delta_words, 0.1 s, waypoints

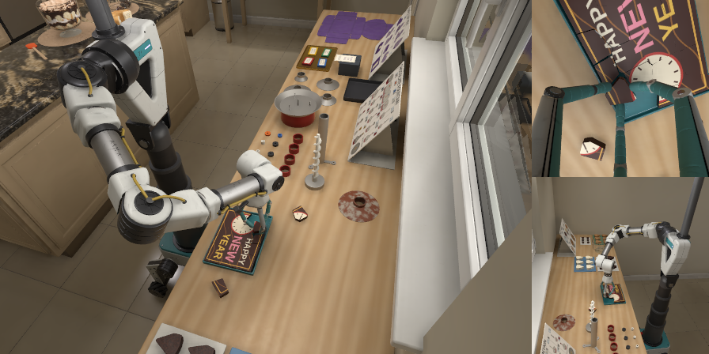R -74 960 684, -1 100 -1, -32 1 95, 31, tips 0 -22 199, 19 11 199, -19 11 200. Base. Camera 1002, -4 72 69, 100 5 0

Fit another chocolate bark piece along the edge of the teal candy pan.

R right 1 down 10 away 2 tipnear 3 tipleft 4 close 14t500505499i493496498m507496498 B500500500
